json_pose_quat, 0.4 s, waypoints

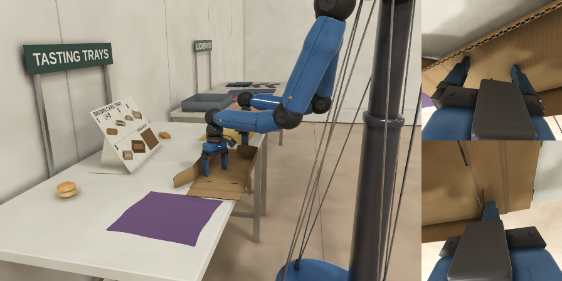R 413 -181 48, 1 0 -100, 5 -100 0, 0. L 492 47 15, 1 0 -100, -53 -85 0, 94. Base. Camera 114 1313 531, 28 -92 -28, -96 -29 -2
{"right": {"position": [0.413, -0.181, 0.048], "rotation": [0.001, 1.000, 0.023, 0.003], "gripper": 0.000}, "left": {"position": [0.492, 0.047, 0.015], "rotation": [0.001, 0.961, -0.277, 0.003], "gripper": 0.094}, "base": [0.000, 0.000, 0.000]}

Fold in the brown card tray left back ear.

{"right": {"position": [0.408, -0.134, 0.039], "rotation": [0.001, 1.000, 0.024, 0.001]}, "left": {"position": [0.489, 0.049, 0.003], "rotation": [0.001, 0.960, -0.281, 0.000]}}
